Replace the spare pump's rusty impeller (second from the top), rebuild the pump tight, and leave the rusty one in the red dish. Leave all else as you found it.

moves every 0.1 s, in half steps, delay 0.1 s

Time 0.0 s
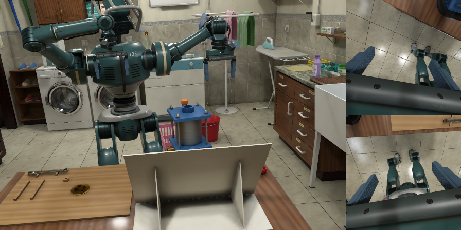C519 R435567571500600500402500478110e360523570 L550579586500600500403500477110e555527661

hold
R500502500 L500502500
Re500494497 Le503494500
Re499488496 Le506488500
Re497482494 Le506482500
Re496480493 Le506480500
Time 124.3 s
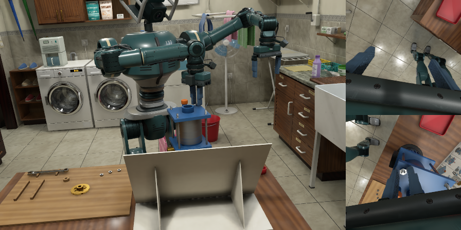C519 R520594542500600500573500432019e446544533 L601579588500600500408500461110e596519663

R500500500500448500500
R500500500499420499500
R499500501500400500500
R499500501500390500500
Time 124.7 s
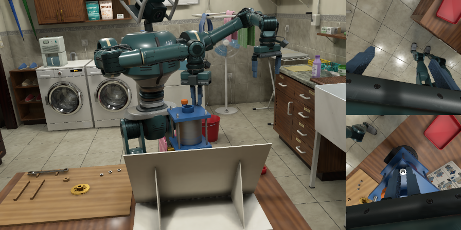C519 R520594542500600500596500471013e445544533 L601579588500600500408499461110e596519663

R497500503500388500500
R497500503500386500500
R496500501500388500500
R496500499500390500500
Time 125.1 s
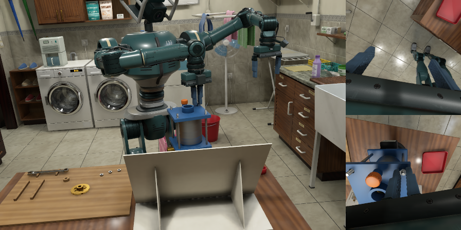C519 R520594542500600500586500552012e446545533 L601579588499600500408499461110e596519663

R496500499500390500500
R496500499499388501500
R494500497499388501500
R494500497499388501500
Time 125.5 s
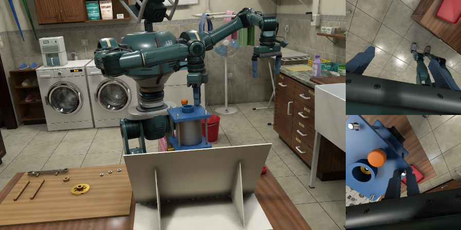C519 R520594542501600500520500598012e446546533 L601579588499600500408499461110e596519663

R494500497499388501500
R494500497499388501500
R494500497500390500500
R496500496500388500500
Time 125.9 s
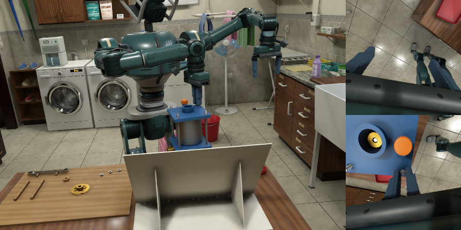C519 R520594542500600500440500580012e446547533 L601579588499600500408499461110e596519663

R496500496497388500500
R496500496497388500500
R496500496497388500500
R496500496499390499500
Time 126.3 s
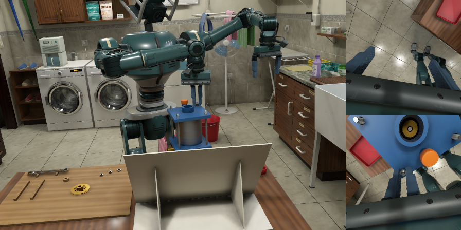C519 R520594543500600500400500509012e446547533 L601579588499600500408499461110e596519663

R497500494500390500500
R497500494499390501500
R497500494497390500500
R497500494499388499500
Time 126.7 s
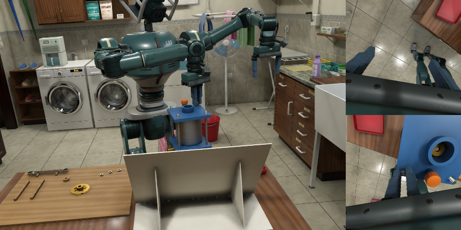C519 R520594543500600501426500432012e446548533 L601579588500600500408499461110e596519663

R499500496499398499500
R499500496497438500500
R499500496499478501500
hold
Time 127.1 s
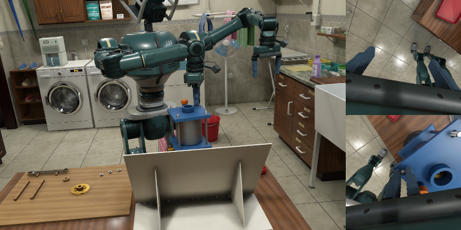C519 R520594542500600500477500403012e446548533 L601579588500600500408499461110e596519663

hold
R499500496499524499510
R499500496500552500507
R499500499500582500500
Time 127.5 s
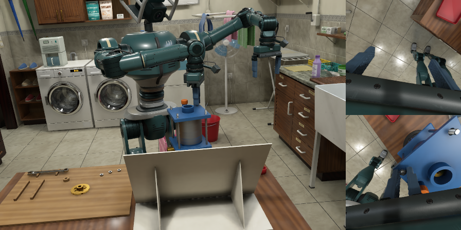C519 R520594542500600500466500406019e446548533 L601579588500600500408499461110e596519663

R500500500499602501500
R500500500500610500500
R500500500501612501500
R499500499501610501500
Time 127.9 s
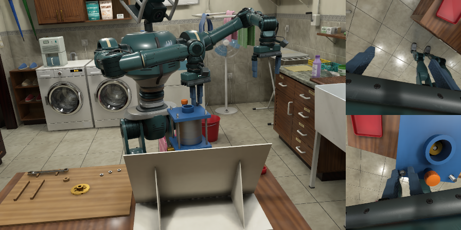C519 R520594542500600500411500455019e446548533 L601579588500600500408499461110e596519663

R500500500500610500500
R500500500500612500500
R500500500500610500500
R500500500500612500500
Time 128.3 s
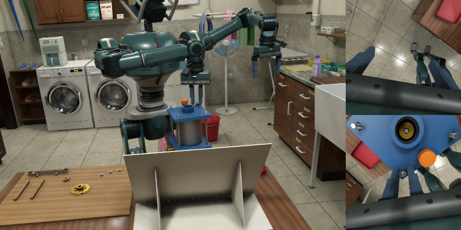C519 R520594542500600500406500535019e446547533 L601579588500600500408499461110e596519663

R500500500500612500500
R500500500500610500500
R500500500500612500500
R500500500500612500500
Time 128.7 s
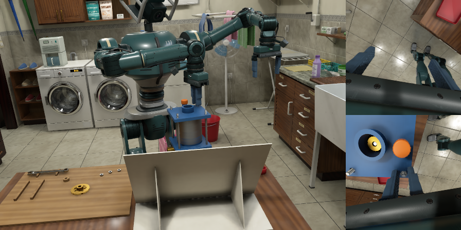C519 R520594542500600500463500593019e446547533 L601579588500600500408499461110e596519663

R500500500500610500500
R500500500500610500500
R500500500501612501500
R500500500503612500500
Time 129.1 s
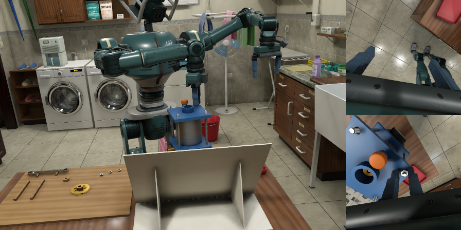C519 R520594542500600500544500590019e446546533 L601579588500600500408499461110e596519663

R500500500500612500500
R500500500499610501500
R501500499500610500500
R501500499500612500500
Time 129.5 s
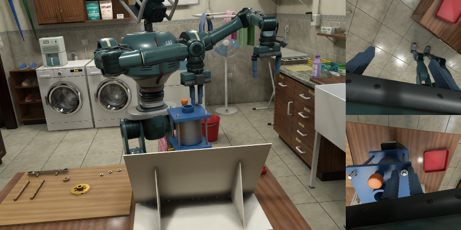C519 R520594542500600500596500528019e446545533 L601579588500600500408499461110e596519663

R500500500501612501500
R500500500501612501500
R500500500500604500500
R500500500500564500500
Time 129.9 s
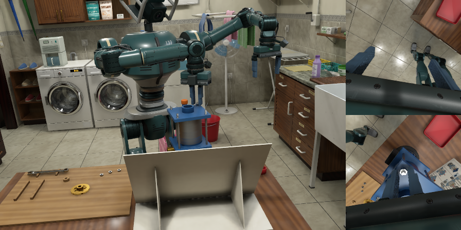C519 R520594542500600500585500447019e446544533 L601579588500600500408499461110e596519663

R500500500500524500500
hold
hold
R500500500500474500481
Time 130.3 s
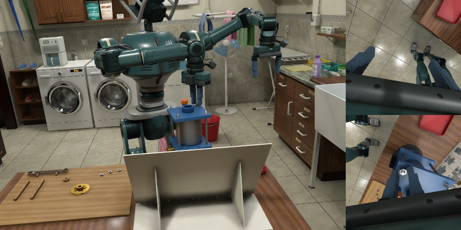C519 R520594542500600500573500431019e445544533 L601579588500600500408499461110e596519663

R500500500500448500500
R500500500500424500500
R499500501500408500500
R499500501500398500500
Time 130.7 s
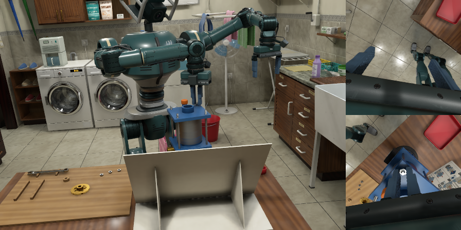C519 R520594542500600500595500469013e446544533 L601579588500600500408499461110e596519663

R499500501500396500500
R496500501500396500500
R496500501500396500500
R496500501500398500500
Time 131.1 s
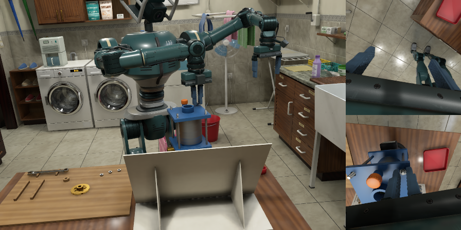C519 R520594542500600500590500544013e446545533 L601579588499600500408499461110e596519663

R494500500500398500500
R494500500500398500500
R493500498500398500500
R493500498499398501500
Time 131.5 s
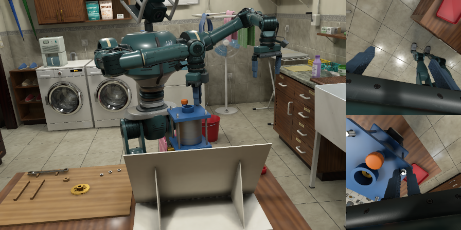C519 R521594542501600500534500594013e446546533 L601579588499600500408499461110e596519663

R493500498499398501500
R492500497499398501500
R493500496499398501500
R493498496499398501500
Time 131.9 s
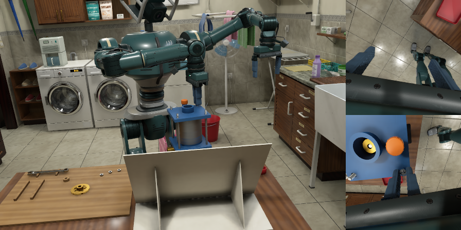C519 R521594543501600500459500591013e446547533 L601579588499600500408499461110e596519663

R493496496499398501500
R494494494499396501500
R494494494497396500500
R494492494497398500500
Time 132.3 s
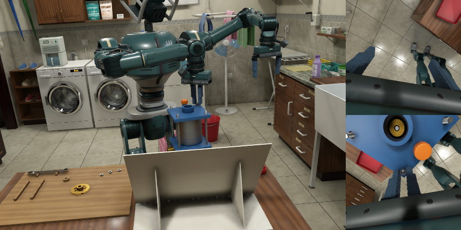C519 R520594543500600501407500536013e446547533 L601579588499600500408499461110e596519663

R496494493497400500500
R497494494497398500500
R497494494497404500500
R497496494499442501500
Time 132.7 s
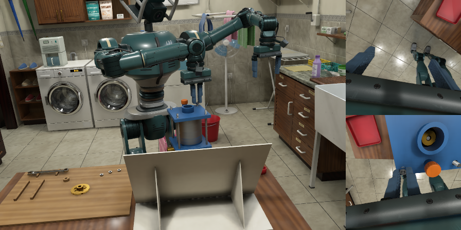C519 R520593543500600500408501461013e446547533 L601579588500600500408499461110e596519663

R499498496499480501500
hold
hold
R499486496
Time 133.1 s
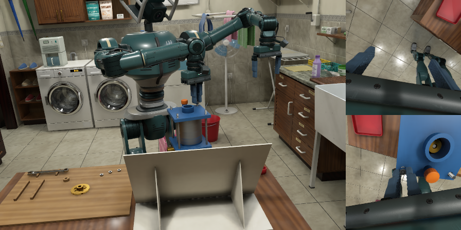C519 R520592543500600500416500446013e446547533 L601579588500600500408499461110e596519663

R497474494499506499500
R489466494499514499500
R476468498500522500500
R452478499500528500500
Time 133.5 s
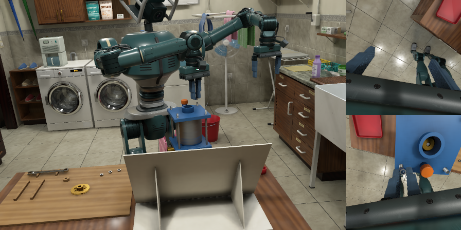C519 R518587542500600500413500452013e445545533 L601579588500600500408499461110e596519663

R431488497500534500500
R410494495501540501500e414484486
R400496497501542501500e400474491
R395494498501544501500e394484497
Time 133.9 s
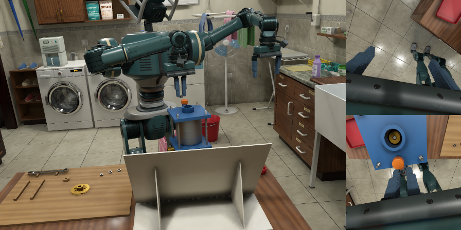C519 R502584541500600500403500477013e431542530 L601579588499600500408499461110e596519663

R393494498501546501500e395494504
R393500495499548501500
R395508495499548501500
R402526497501552501500
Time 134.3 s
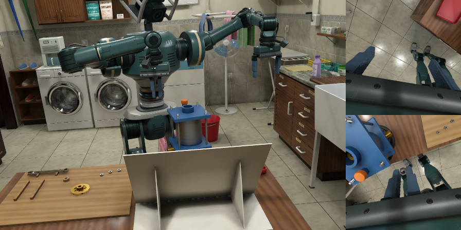C519 R479584541501600499401501512013e408540531 L601579588499600500408499461110e596519663

R412550496501556501500
R429574496501554501500
R448590498500550500500
R462596498500548500500
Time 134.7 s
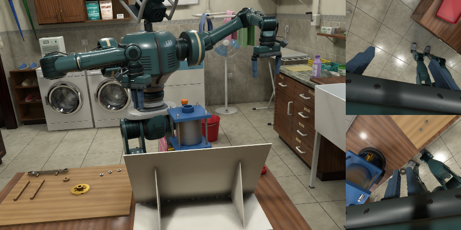C519 R461596540500600500413500550013e388546537 L601579588499600500408499461110e596519663

R468598498500546500500
R469602497500546500500
R470602498499546499500
R470600498499546499500
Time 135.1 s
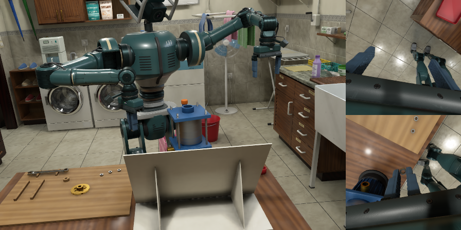C519 R454619540500600500436499577013e380556541 L601579588499600500408499461110e596519663

R470600498500544500500
R469600499500544500500
R470600498500546500500
R476596498499544499500
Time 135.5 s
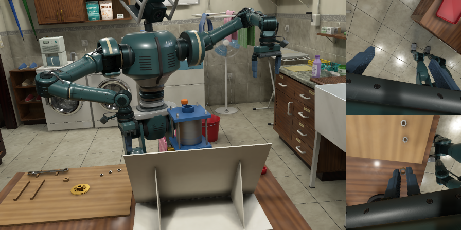C519 R447641540499600500466499594013e376564545 L601579588500600500408499461110e596519663

R482586498499538499500
R492564500500528500500
R499542499500516500500e507510496
R500526500500508500500
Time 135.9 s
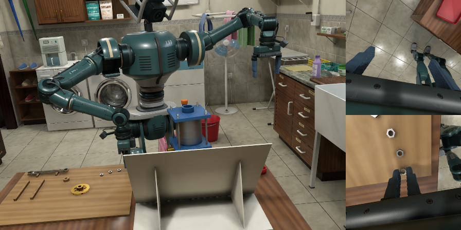C519 R443657540499600500490500600013e375571547 L601579588500600500408500461110e596519663

R500516500
R501510501
hold
R500504500
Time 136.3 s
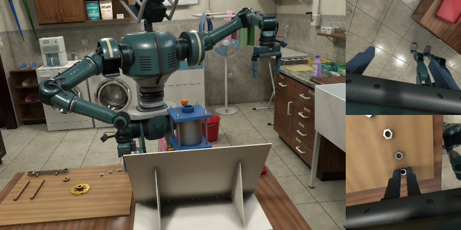C519 R443660540499600500493500600013e377572547 L601579588500600500408499461110e596519663

hold
R500500500
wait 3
R500500500500500500540
R500500500500500500540
R500500500500500500540
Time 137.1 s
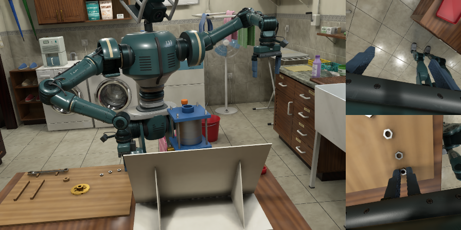C519 R443660540499600500493500600014e377572547 L601579588500600500408499461110e596519663

R500500500500500500540
R500500500500500500532
hold
hold
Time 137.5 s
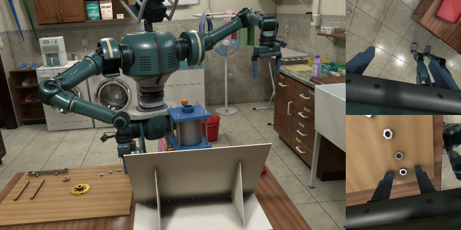C519 R443660540499600500493500600050e377572547 L601579588500600500408499461110e596519663

hold
hold
R501482499500506500500
R503460500499512499500
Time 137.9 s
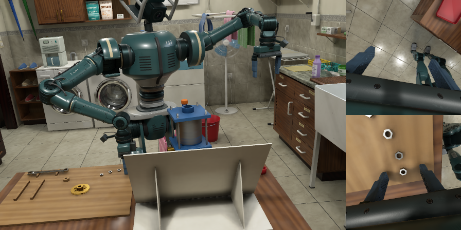C519 R443660540499600500493500600064e377572547 L601579588500600500408500461110e596519663

R507434499499520499500
R514414497500528500500
R521402496501532501500
R524400496501532501500
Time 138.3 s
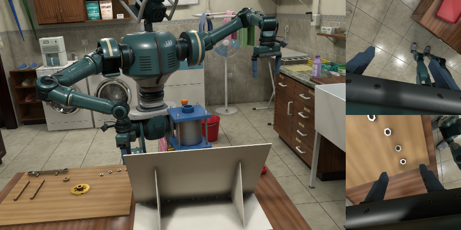C519 R445647539500600499508501600064e374568547 L601579588500600500408500461110e596519663

R528400495500532500500
R527402496500532500500e516468482
R527400496500532500500e522462479
R527400493500532500500
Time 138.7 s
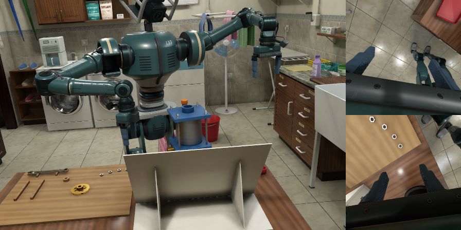C519 R451625538500600500532500595064e377562544 L601579588500600500408500461110e596519663

R526402495503530500500
R527400496503532500500
R531402495500532500500
R535406494500534500500
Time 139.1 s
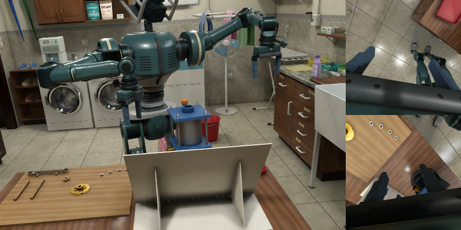C519 R457603537500600500554500584064e382554540 L601579588500600500408500461110e596519663

R547416491500534500500
R562430487500536500500
R579450485500536500500e581456475
R591468482500534500500e587450480
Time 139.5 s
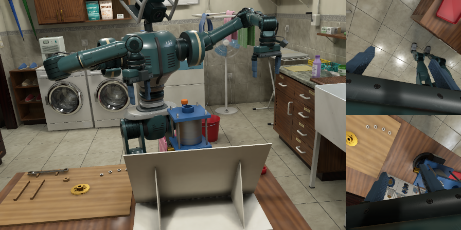C519 R467584535500600500574500567064e394546534 L601579588500600500408500461110e596519663

R598484481500534500500e594460485
R601494481500534500500e598478489
R604498481501532499500e601488495
R602500479501532499500
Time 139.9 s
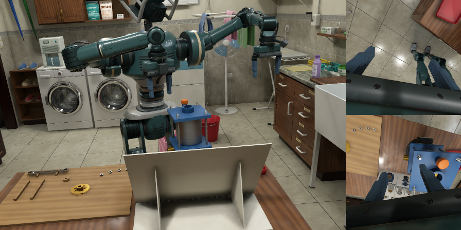C519 R488580531499600500589501546064e415538530 L601579588500600500408500461110e596519663

R588506482499528499500
R574514484499526499500
R544524491499518499500
R517532495499510499500
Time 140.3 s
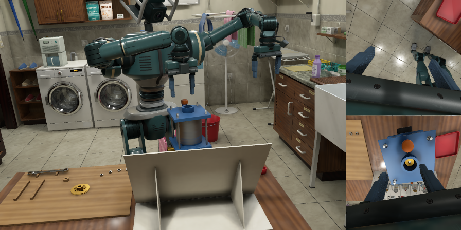C519 R507580527500600500597500525064e434537532 L601579588500600500408500461110e596519663

R501522499
R499508499
R499502499500500500500
hold
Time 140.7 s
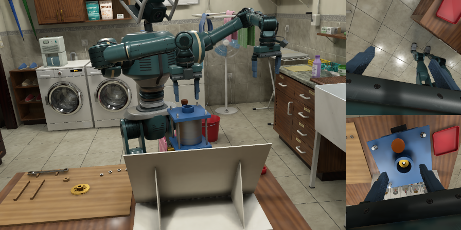C519 R510585526500600500598500521064e435539531 L601579588500600500408500461110e596519663

R500502500
R501512501
R501524501
R501532501
R503536500
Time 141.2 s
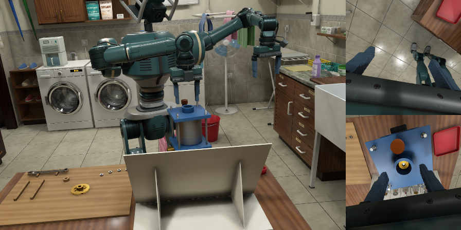C519 R510587526500600500598500521064e435540531 L601579588500600500408499461110e596519663

R500534500
R500528500
R500518500
hold
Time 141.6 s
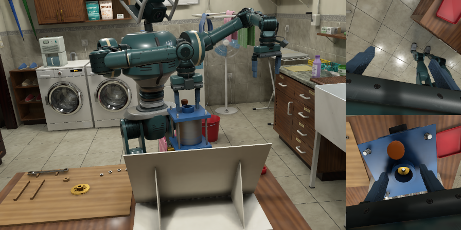C519 R510594526500600500598500521064e435544531 L601579588500600500408499461110e596519663

hold
hold
R500498500500500500460
R500500500500500500460
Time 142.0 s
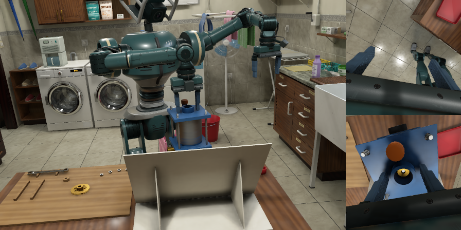C519 R510596526500600500598500521064e435544531 L601579588500600500408499461110e596519663

R500500500500500500460
R500500500500500500460
R500500500500500500490
R500500500500500500490
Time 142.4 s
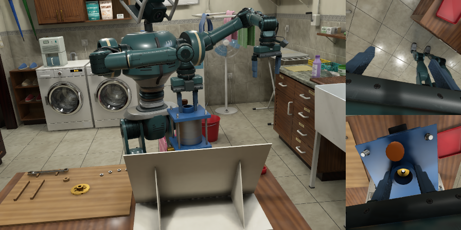C519 R510595526500600500598500521046e435544531 L601579588500600500408499461110e596519663

R500500500500500500490
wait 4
R500486500
R500474500
R500464500
R499458501
R496454499
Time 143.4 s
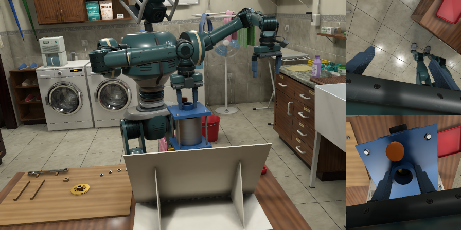C519 R510592526500600500598500521046e435542531 L601579588499600500408499461110e596519663

R487458498
R463472494
R439484486
R417490480
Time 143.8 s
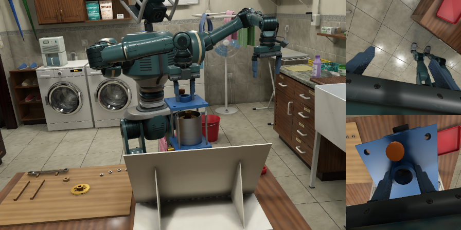C519 R506584526500600500598500521046e432539531 L601579588499600500408499461110e596519663

R403490480
R396490478
R396490478
R396492478
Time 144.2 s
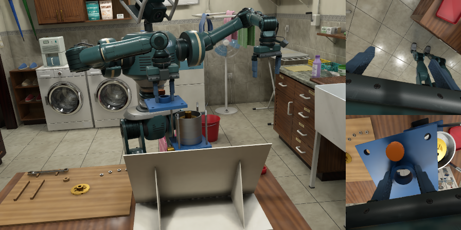C519 R486583521500600500598500521046e413540530 L601579588499600500408499461110e596519663

R396496478
R399514478
R408536480e419516531
R428560483
